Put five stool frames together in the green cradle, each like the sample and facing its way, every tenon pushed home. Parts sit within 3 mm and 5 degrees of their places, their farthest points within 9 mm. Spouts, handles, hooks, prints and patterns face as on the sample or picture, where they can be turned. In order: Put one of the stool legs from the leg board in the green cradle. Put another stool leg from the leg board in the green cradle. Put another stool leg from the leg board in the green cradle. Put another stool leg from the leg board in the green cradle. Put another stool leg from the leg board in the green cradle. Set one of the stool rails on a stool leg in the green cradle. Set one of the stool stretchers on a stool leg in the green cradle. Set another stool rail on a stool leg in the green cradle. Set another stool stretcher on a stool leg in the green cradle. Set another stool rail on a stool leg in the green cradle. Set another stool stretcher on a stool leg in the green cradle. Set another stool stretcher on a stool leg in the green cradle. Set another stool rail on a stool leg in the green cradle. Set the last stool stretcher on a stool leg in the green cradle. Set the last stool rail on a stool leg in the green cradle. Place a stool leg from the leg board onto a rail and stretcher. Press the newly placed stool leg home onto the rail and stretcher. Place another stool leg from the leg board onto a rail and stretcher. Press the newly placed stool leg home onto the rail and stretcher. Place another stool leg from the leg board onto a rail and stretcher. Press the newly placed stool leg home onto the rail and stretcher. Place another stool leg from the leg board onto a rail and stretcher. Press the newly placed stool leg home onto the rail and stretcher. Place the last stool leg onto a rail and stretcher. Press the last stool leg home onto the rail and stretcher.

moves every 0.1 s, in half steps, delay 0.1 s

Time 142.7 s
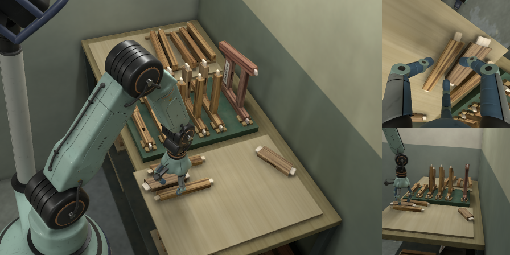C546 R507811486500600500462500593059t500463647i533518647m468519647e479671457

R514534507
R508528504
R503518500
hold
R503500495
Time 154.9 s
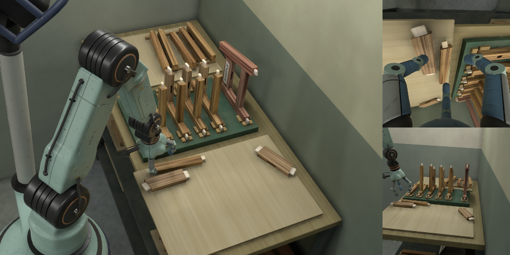C546 R491804503511597523503476597080t500452646i542524647m458524646e466664457

R502524465467442507500
R498528476477462506500
R499528486487482506500
R501518494494494502500
R500506500
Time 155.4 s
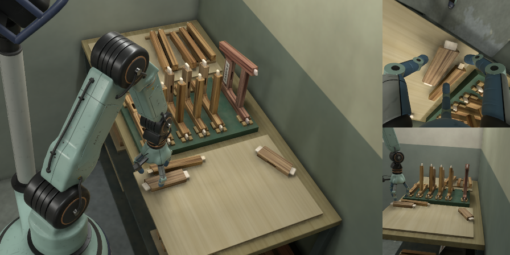C546 R491811494500600501461499592080t500452646i542524647m458524646e471669462

hold
hold
hold
R509512505
R518524509
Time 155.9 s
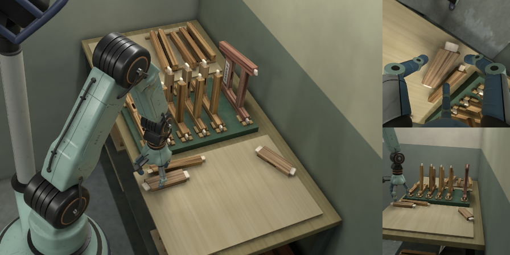C546 R491812494500600500460500592080t500452646i542524647m458524646e471670463

R516532510
R508530506
R503518503
R502506499
R505500488
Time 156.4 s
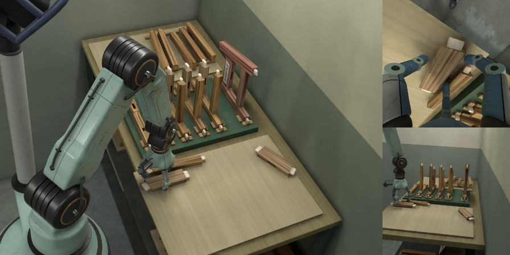C546 R494818496500600500460500592080t500452646i542524647m458524646e476675467

R509500480
R506502485
R500504497
hold
hold
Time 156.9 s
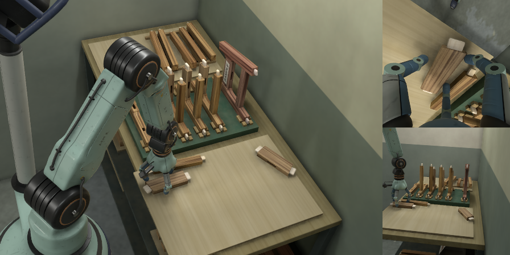C546 R495819493500600500460500592081t500452646i542524647m458524646e477675466

hold
R509508505
R520514512
R523514512
R518510509
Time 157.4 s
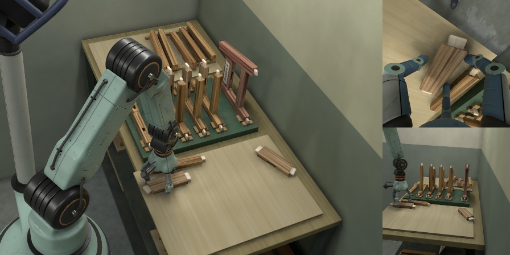C546 R497820495500600500460500592081t500452646i542524647m458524646e478677467

hold
R503502500
Rt500506500i495497500m505497500
Rt500512500i490494500m510494500
Rt500512500i490494500m510494500
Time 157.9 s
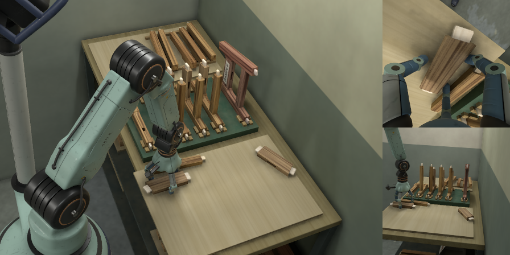C546 R499822496500600500460500592079t500453646i541524647m459524646e480678468

Rt500512500i489494500m510494500
Rt500501500i499499500m504497500
Rt500513496i486490495m514490496
Rt500526490i473481486m527481487
R500500500t500535485i464475478m535476479
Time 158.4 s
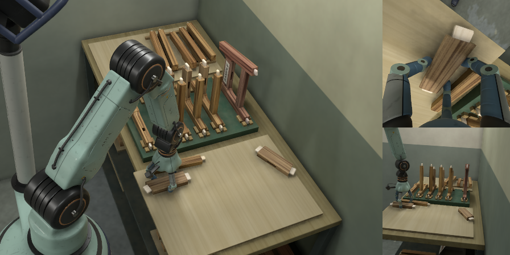C546 R499822496500600500460500592060t500460647i531520647m469520647e480678468

Rt500536484i474476483m525477483
Ri488477490m512478490
Rt500535486i487481490m513482490
hold
hold
